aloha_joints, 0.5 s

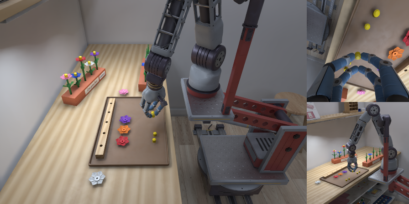R joints -46 16 137 -19 31 33, 573 221 71, 9 -15 -98, 87 50 0, 11, tips 18 -13 146, 18 14 147, -18 7 146, -18 -6 146. Torso joints 358. Base. Camera 576 927 658, -1 -80 -60, -100 1 1
[-0.802, 0.274, 2.393, -0.333, 0.549, 0.573, 0.09, 0.018, -0.013, 0.146, 0.018, 0.014, 0.147, -0.018, 0.007, 0.146, -0.018, -0.006, 0.146, 0.358, 0.000, 0.000, 0.000]

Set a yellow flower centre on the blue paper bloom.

[-0.515, 0.019, 2.451, -0.291, 0.652, -0.012, 0.00, 0.018, -0.009, 0.145, 0.018, 0.008, 0.144, -0.018, 0.003, 0.144, -0.018, -0.001, 0.144, 0.358, 0.000, 0.000, 0.000]
